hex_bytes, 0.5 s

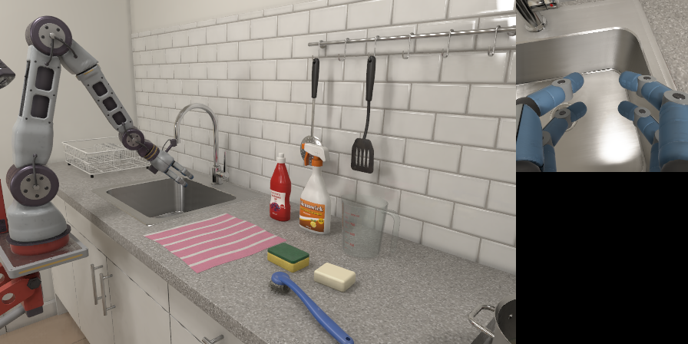R -276 372 1395, 61 68 40, 54 1 -84, 36, tips 18 -26 147, 18 26 147, -18 26 146, -18 -26 147. Camera 634, 0 24 97, 100 -1 0

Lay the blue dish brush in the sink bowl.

912DD67FF5057F7AC1B64800800800800800800800800800800800800
